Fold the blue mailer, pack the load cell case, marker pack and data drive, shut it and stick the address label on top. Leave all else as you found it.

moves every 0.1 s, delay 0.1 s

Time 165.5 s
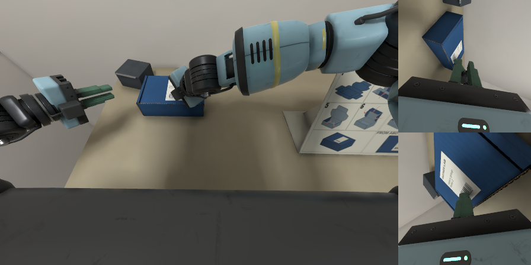C560 R477589337453573549551568447000e573523291 L435569319557534574521406527014e353541221 E501560

R515456507500500500540e515473490
R521459508500500500535e520477489
R524463505e523480488
R528472496e527485487
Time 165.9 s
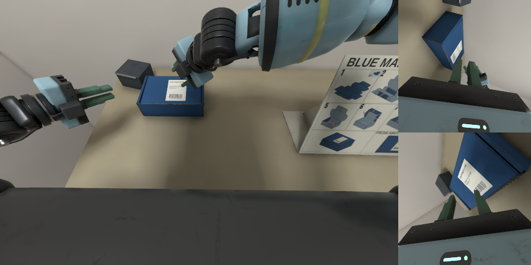C560 R484572340453573550551568447050e579513287 L435570319557534574521406527014e353541221 E501560

R531481486e531488485
R535490477e537491482
R538497471e540495480
R539501468499500500500e542501478
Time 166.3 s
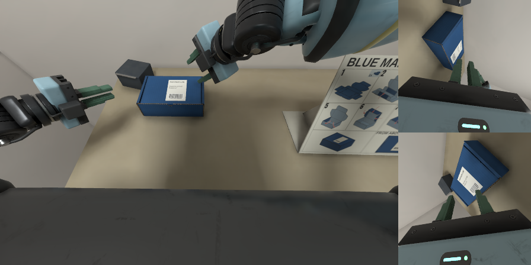C560 R501564331453573550551569448050e597506278 L435570319557534574521406527014e353541221 E501560

R536501469e542512480
R523501481e527513488
hold
hold
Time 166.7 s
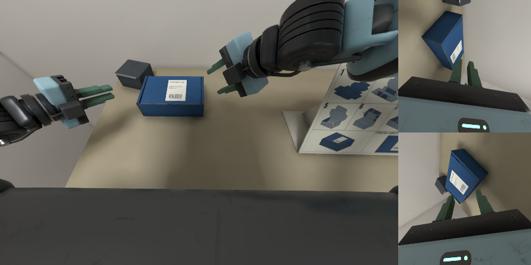C560 R511564322452573549550568447050e609510272 L435569319557534574521406527014e352541221 E501560

hold
hold
hold
hold
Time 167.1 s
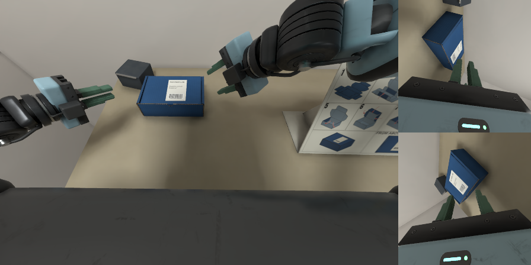C560 R511564323453573549551568447050e609510272 L435570319557534574521406527014e352541221 E501560

hold
R500500499
hold
hold
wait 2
